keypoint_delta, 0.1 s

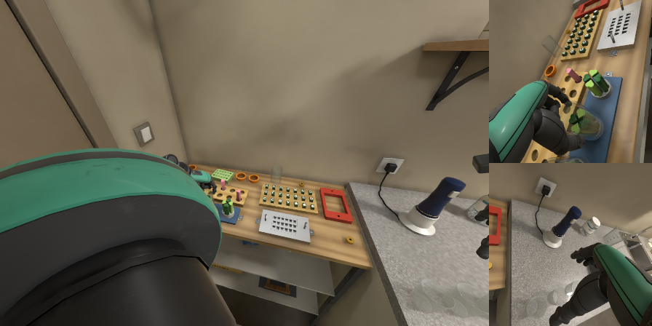R 492 311 192, 0 100 0, 78 0 63, 96, tips 15 -12 123, 21 106 124, 4 106 125, -13 107 122, -28 104 102. L -167 506 494, 1 100 0, -86 1 -51, 34, tips 15 -13 124, 15 -81 125, 6 -45 62, -10 -43 56, -22 -41 51. Base. Head 51 34. Camera 612, 0 57 82, 100 1 0

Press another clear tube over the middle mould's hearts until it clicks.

L500511500513500508487501493t502470493i502530493m500500500r500500500l501501500 B500500500 E500500
